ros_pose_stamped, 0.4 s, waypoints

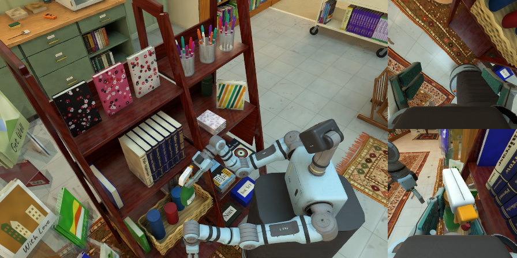R 577 -41 979, 66 59 -46, 67 -75 0, 31. L 552 212 789, 0 0 -100, 0 -100 0, 120. Camera 498 671 2076, 3 -69 -72, -100 1 -4
right_pose: {position: {x: 0.5767, y: -0.0414, z: 0.9785}, orientation: {x: -0.798, y: -0.305, z: -0.486, w: 0.186}}
right_gripper: {position: 0.0315}
left_pose: {position: {x: 0.5522, y: 0.2119, z: 0.7894}, orientation: {x: -1.000, y: -0.001, z: 0.000, w: 0.000}}
left_gripper: {position: 0.1200}

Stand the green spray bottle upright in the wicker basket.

right_pose: {position: {x: 0.6255, y: -0.0246, z: 0.8872}, orientation: {x: -0.819, y: -0.243, z: -0.497, w: 0.149}}
right_gripper: {position: 0.0151}
left_pose: {position: {x: 0.5516, y: 0.2119, z: 0.7897}, orientation: {x: -1.000, y: -0.001, z: 0.000, w: 0.000}}
